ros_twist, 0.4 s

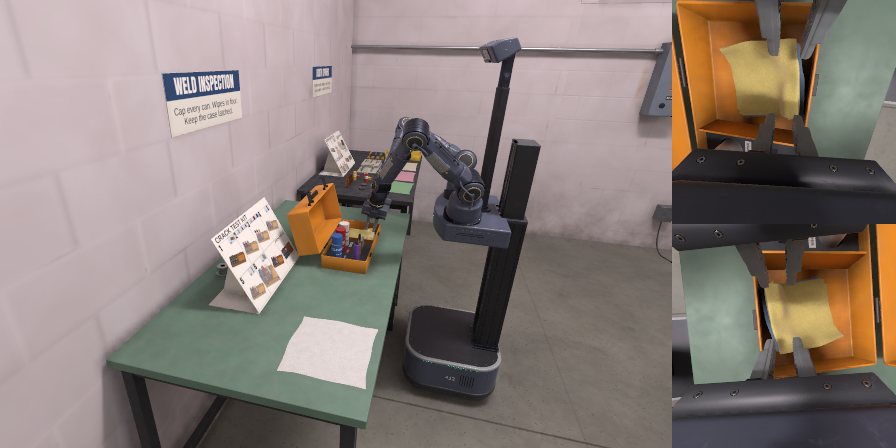R 456 87 92, 16 37 -91, 98 0 18, 22. L 454 177 92, 17 -10 -98, -99 0 -17, 22. Base. Camera 215 1754 804, 23 -89 -40, -97 -26 2

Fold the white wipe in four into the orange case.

right_twist: {linear: {x: -0.020, y: 0.000, z: 0.155}, angular: {x: -0.02, y: 0.26, z: -0.01}}
right_gripper: {position: 0.039}
left_twist: {linear: {x: -0.019, y: 0.001, z: 0.154}, angular: {x: 0.00, y: 0.24, z: 0.00}}
left_gripper: {position: 0.040}
cmd_vel: {linear: {x: 0.000, y: 0.000}, angular: {z: 0.000}}
